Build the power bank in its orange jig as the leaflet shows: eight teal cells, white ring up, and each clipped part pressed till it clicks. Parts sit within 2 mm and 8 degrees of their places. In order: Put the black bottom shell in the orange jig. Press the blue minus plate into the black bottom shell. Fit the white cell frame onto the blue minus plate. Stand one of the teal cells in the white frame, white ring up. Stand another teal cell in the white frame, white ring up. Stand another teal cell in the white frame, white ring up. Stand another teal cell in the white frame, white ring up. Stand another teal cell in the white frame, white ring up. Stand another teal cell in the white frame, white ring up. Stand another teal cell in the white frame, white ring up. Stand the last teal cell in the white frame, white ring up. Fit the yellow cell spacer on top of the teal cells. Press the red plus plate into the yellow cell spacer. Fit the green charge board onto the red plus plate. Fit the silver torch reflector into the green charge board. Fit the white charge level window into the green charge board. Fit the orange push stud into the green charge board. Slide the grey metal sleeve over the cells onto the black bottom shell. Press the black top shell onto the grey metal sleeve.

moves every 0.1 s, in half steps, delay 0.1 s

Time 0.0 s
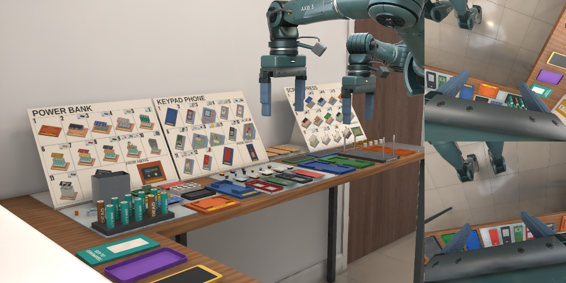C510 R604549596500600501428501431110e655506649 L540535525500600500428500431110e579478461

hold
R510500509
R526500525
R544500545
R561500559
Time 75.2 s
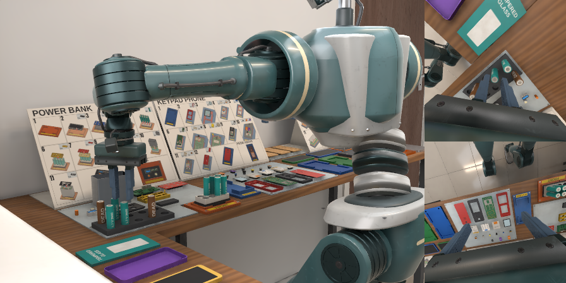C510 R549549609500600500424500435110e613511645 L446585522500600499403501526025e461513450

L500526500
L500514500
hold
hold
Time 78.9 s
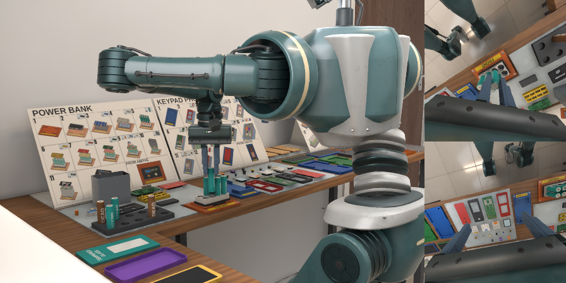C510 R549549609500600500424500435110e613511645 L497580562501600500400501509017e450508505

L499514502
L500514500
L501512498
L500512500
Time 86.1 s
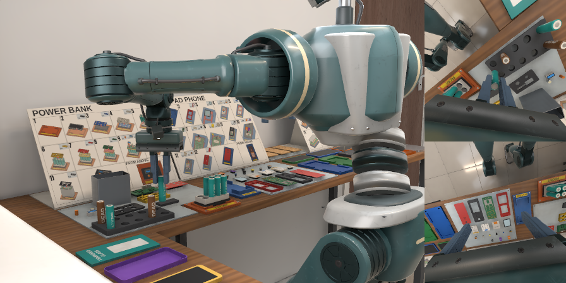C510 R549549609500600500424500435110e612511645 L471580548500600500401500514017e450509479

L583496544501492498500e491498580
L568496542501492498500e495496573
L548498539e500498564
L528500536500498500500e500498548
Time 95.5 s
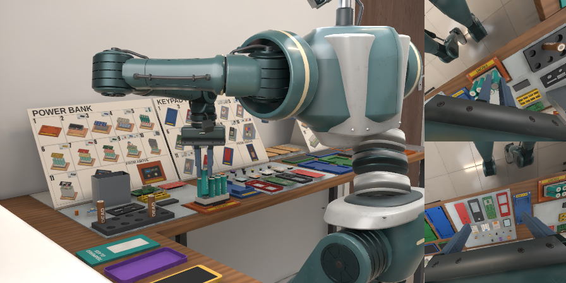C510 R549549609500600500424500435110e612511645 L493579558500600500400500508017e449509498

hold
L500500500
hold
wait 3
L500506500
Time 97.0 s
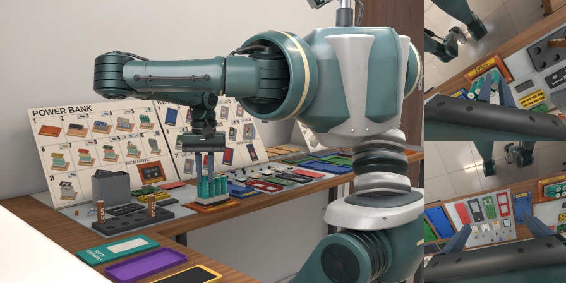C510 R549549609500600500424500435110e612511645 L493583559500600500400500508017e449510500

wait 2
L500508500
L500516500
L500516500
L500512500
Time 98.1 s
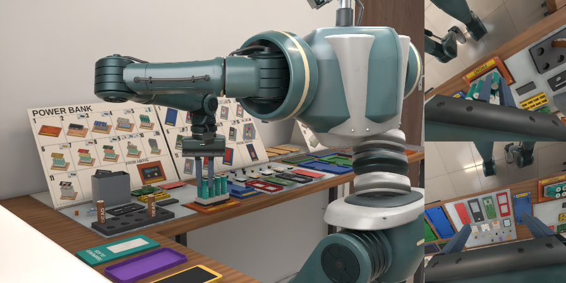C510 R549549609500600500424500435110e612511645 L493587559500600500400500508023e449512500

hold
hold
hold
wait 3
L499480502
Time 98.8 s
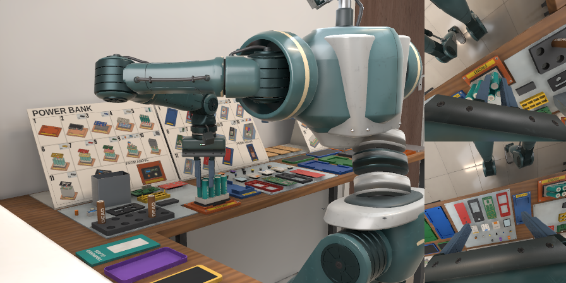C510 R549549609500600500424500435110e612511645 L493587559500600500400500508022e449512500

L495460503500498500508
L485460511500490500500
L470470519500480500517
L456484528500472500500
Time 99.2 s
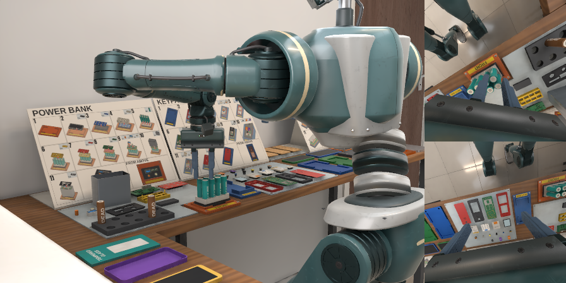C510 R549549609500600500424500435110e612511645 L491580560500600500400500503034e449509499

L448496532500468500515
L447502536498466499500
L447500536500466500516e502494515
L445500535500466500500
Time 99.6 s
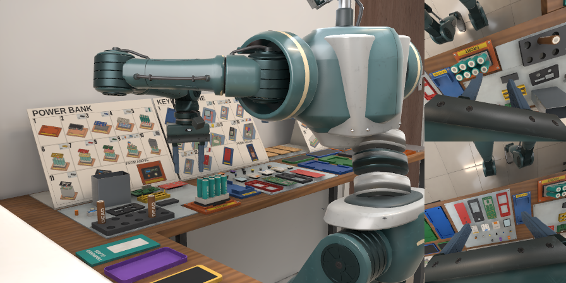C510 R549549609500600500424500435110e612511645 L480579568501600499402500478058e449508500

L445500535500468500515
L445500535500468500500
L445500535502466501515
L447500536502466501500
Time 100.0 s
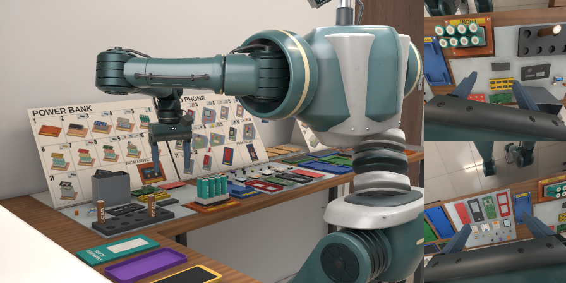C510 R549549609500600500424500435110e612511645 L466578577501600500413501451087e450509504

L448500534500468500510
L458500528499474502500
L470500519499482502500
L485500511500490500500
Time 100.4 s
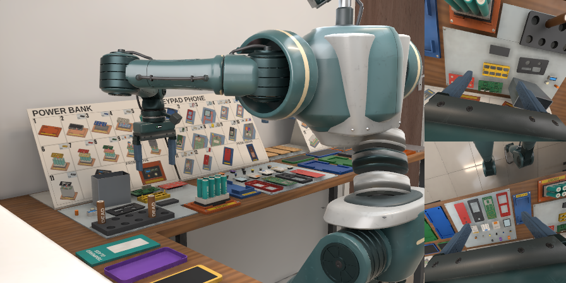C510 R549549609500600500424500435110e612511645 L457579582501600499424500435097e451510509

hold
hold
hold
hold
hold
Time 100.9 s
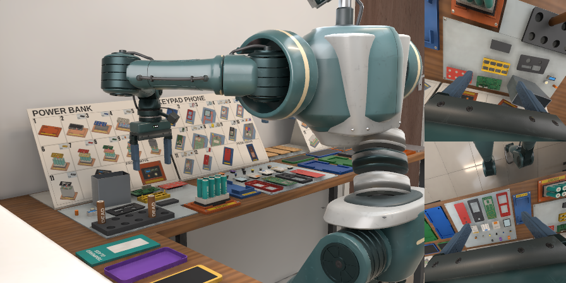C510 R549549609500600500424500435110e612511645 L456579583501600500425500433097e451510509

hold
L498522499e501500502
L498544499
L498554501
L499556502
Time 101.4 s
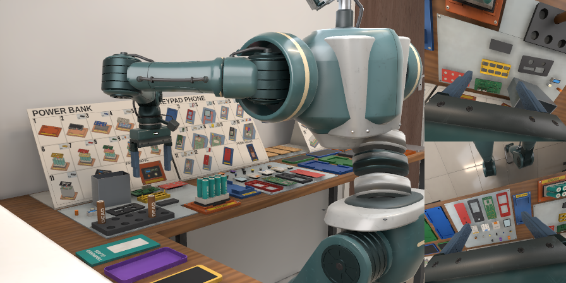C510 R549549609500600500424500435110e612512645 L456586583501600499425500433097e451513510

L500558500
L498556499
L498548499
L500536500
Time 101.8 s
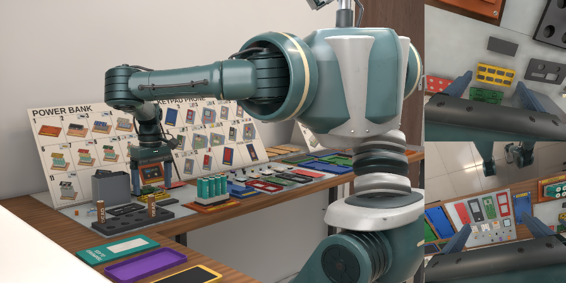C510 R549549609500600500424500435110e612512645 L455600583501600499425500433097e452519512

L500520500
hold
hold
L500500500499500502493
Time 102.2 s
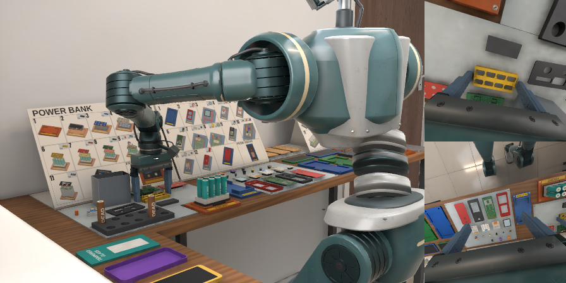C510 R549549609500600500424500435110e612512645 L455601583501600499425500433097e452520512

hold
L502500501500500500493
L500498500500500500493
L500500500500500500493
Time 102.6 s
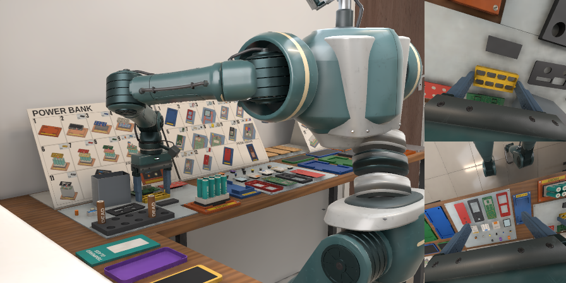C510 R549549609500600500424500435110e612512645 L456601583500600499425500433087e452520513

hold
L500500500
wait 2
L507480498
L518460494
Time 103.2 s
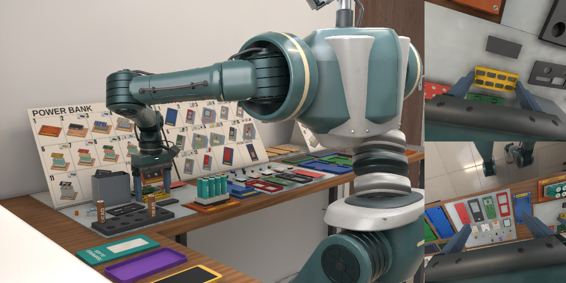C510 R549549609500600500424500435110e612512645 L456600583500600499425500433086e452519512

L538454487e495470488
L561456481500502500500
L575456474
L581454474
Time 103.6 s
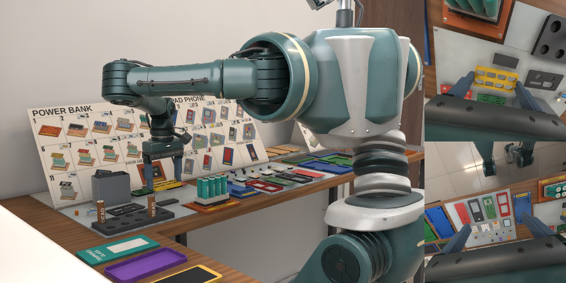C510 R549549609500600500424500435110e612512645 L468589579500600500425500434086e451513509

L581454474501502498500
L581456474
L581466474e502478509
L574476476
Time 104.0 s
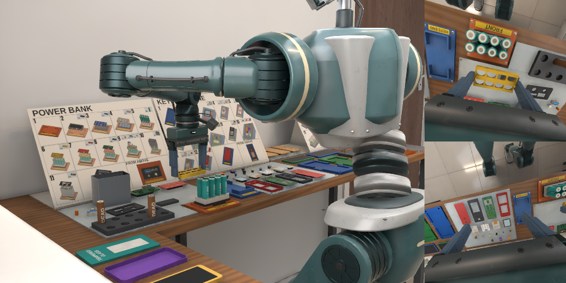C510 R549549609500600500424500435110e612511645 L486580573500600500424500435086e451509508

L556488482
L538496487
L520498493
L507500498500502500500
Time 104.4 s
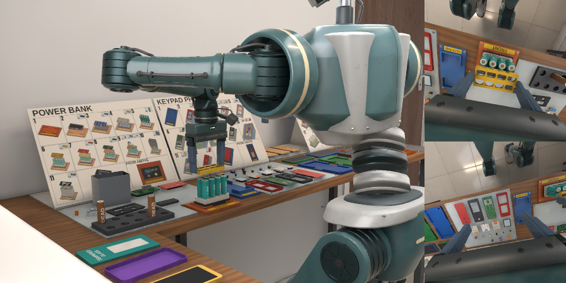C510 R549549609500600500424500435110e613511645 L496578570500600500424500435086e451508511

L500500500
hold
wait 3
L504504493
L509508488
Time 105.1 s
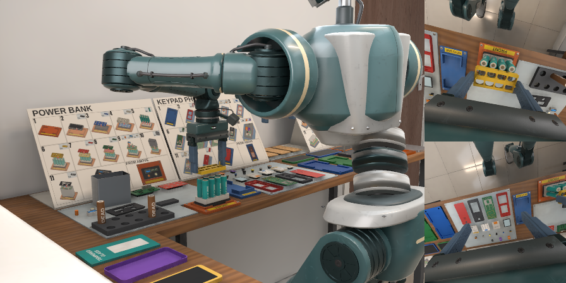C510 R549549609500600500424500435110e613511645 L496578570500600500424500435086e451508510

L509508488
L506508491
L503510495
L502512499
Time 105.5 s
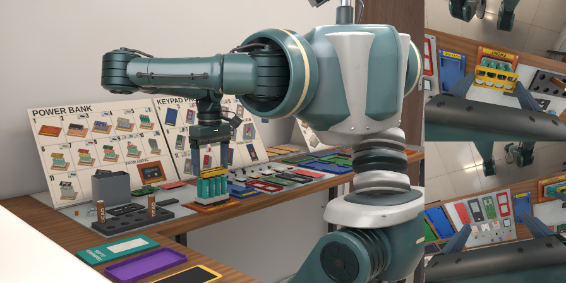C510 R549549609500600500424500435110e613511645 L498580567500600500424500435086e451509510

L500514500
L500514500
L500512500
L500512500
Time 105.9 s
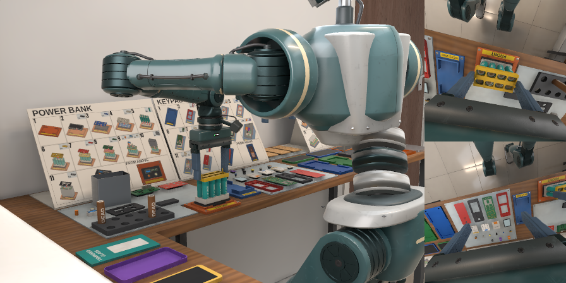C510 R549549609500600500424500435110e613511645 L498583567500600500424500435086e451511510

hold
hold
hold
hold
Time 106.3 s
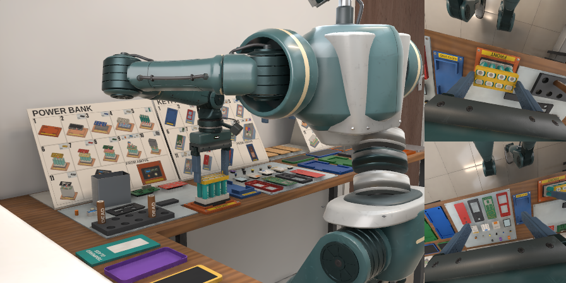C510 R549549609500600500424500435110e613511645 L498584567500600500424500435086e451511510

L500502500500500500510
L499502502500500500508
hold
L500500500
hold
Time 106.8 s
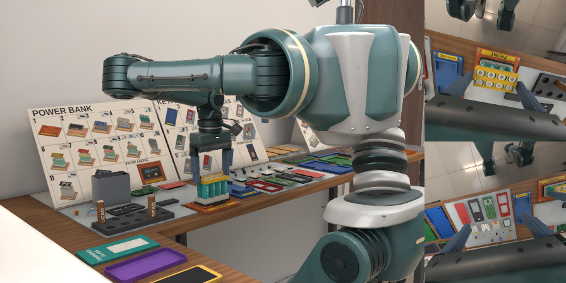C510 R549549609500600500424500435110e613511645 L498584567500600500424500435094e451512511

hold
L500496500
L500478500
L499462502
L496462507
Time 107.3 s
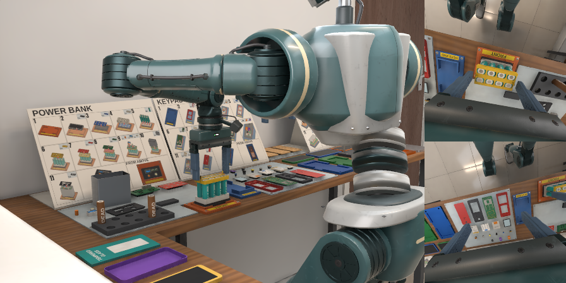C510 R549549609500600500424500435110e613511645 L497579568500600500424500435094e451510510

L490472516
L476494535
L463516554e508504527
L453528568e511510538
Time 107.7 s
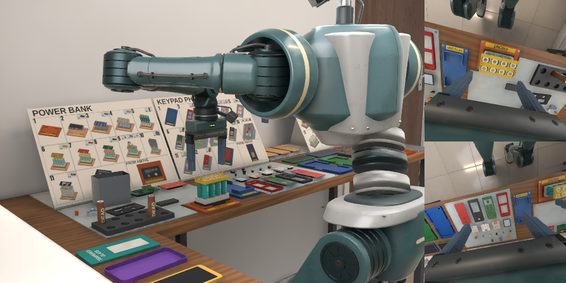C510 R549549609500600500424500435110e612511645 L492578575500600500424500435094e452509513

L449530576e512518542
L448532580e518518550
L446534579e521520553
L446534579e524522552
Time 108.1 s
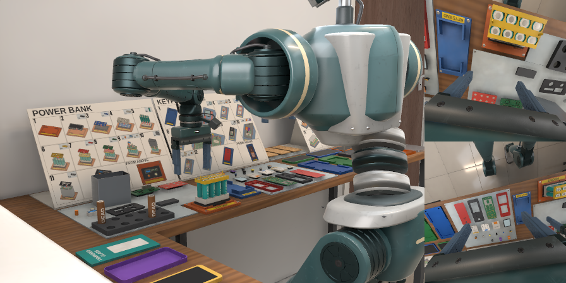C510 R549550609500600500424500435110e613511645 L481585592500600499424500435094e456512524

L449532578
L452530574
L456528565
L467522549
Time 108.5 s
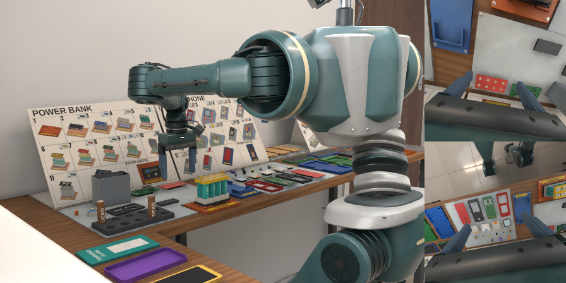C510 R549549609500600500424500435110e612511645 L469593610501600499424500435094e463518536

L477514533
L490506516
hold
hold
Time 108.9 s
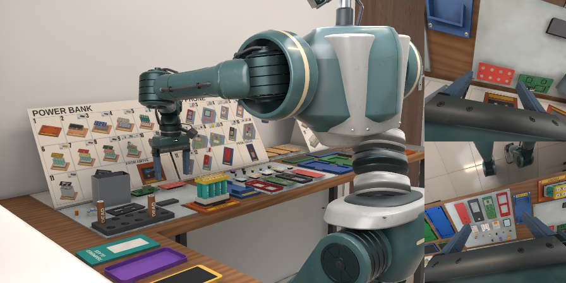C510 R549549609500600500424500435110e612511645 L467594613500600500424500435094e466520540

L498500499500500500500
hold
hold
hold
L500516500
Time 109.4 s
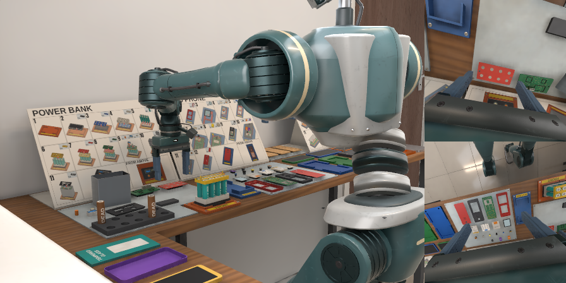C510 R549549609500600500424500435110e612511645 L467594613500600500424500436094e466520540

L500530500
L500532500
L500524500
L500512500
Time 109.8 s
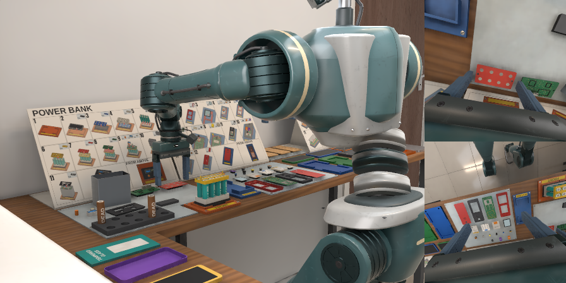C510 R549549609500600500424500435110e612511645 L467599613500600500424500435094e467524540

hold
hold
L500500500500500500493
hold
hold
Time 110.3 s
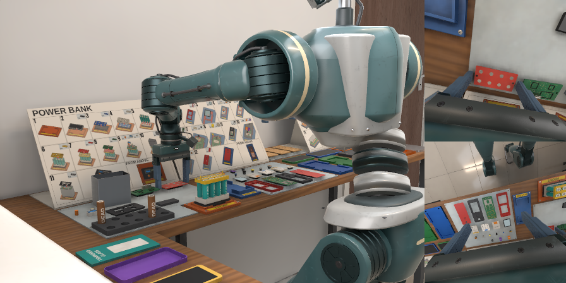C510 R549549609500600500424500435110e612511645 L467600613500600500424500436087e467524540

L500500500500500500493
hold
L500500500500500500493
L500500500500500500504
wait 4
L501480498e496480499
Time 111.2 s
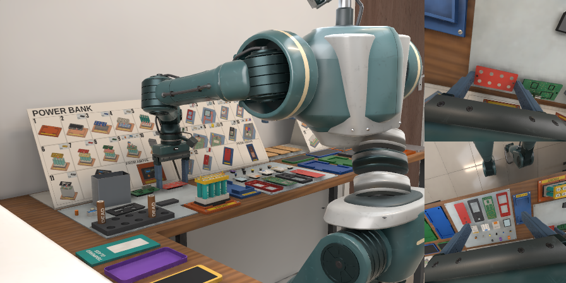C510 R549549609500600500424500435110e612511645 L467600613500600500424500436086e467524540

L504458493
L514452477
L528458458
L540462440
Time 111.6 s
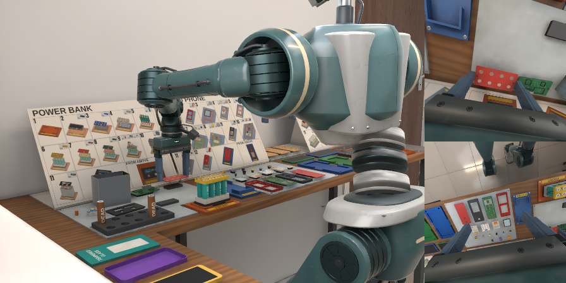C510 R549549609500600500424500435110e613511645 L470592609500600500424500436086e462517535

L550466426
L552468420e469472444
L552468420e473470445
L554468419
